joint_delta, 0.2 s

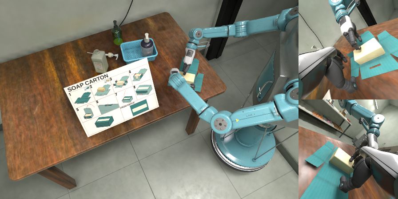R joints 54 21 -44 75 82 -67 -58, 543 -53 37, 3 20 -98, 9 97 21, 37, tips 15 11 113, 15 82 113, 6 44 74. L joints 58 18 -45 71 69 -61 -41, 595 49 48, 7 -13 -99, -36 92 -15, 36, tips 15 -11 112, 15 -82 113, 6 -43 74. Torso joints 242. Base. Camera 483 803 1083, 17 -49 -86, -95 -32 -1

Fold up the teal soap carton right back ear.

R501495490489487500501500t499500500i500500502m500500500 L467559484637483447557499t501499500i500500500m500500501 B500500500
